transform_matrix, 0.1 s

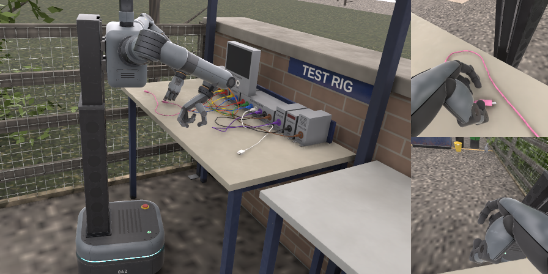R 279 -436 990, 4 -47 -88, -97 19 -15, 18, tips 17 23 108, 26 71 109, 6 44 75, -13 40 67. L 273 259 871, -36 29 -88, 22 95 23, 14, tips 17 -25 108, 26 -67 109, 6 -44 75, -13 -40 67. Base. Camera -25 -1766 1568, 24 88 -41, 97 -23 7
right matrix: -0.235 -0.971 0.044 0.279 -0.862 0.187 -0.471 -0.436 0.450 -0.149 -0.881 0.990; gripper: 0.018; thumb: 0.017 0.023 0.108; index: 0.026 0.071 0.109; middle: 0.006 0.044 0.075; ring: -0.013 0.040 0.067
left matrix: -0.905 0.219 -0.364 0.273 0.111 0.949 0.294 0.259 0.410 0.226 -0.884 0.871; gripper: 0.014; thumb: 0.017 -0.025 0.108; index: 0.026 -0.067 0.109; middle: 0.006 -0.044 0.075; ring: -0.013 -0.040 0.067
base: 0.000 0.000 0.000

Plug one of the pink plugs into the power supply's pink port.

right thumb: 0.017 0.022 0.108
left matrix: -0.896 0.254 -0.364 0.274 0.153 0.946 0.285 0.262 0.417 0.199 -0.887 0.867; gripper: 0.012; thumb: 0.017 -0.026 0.108; middle: 0.006 -0.044 0.076
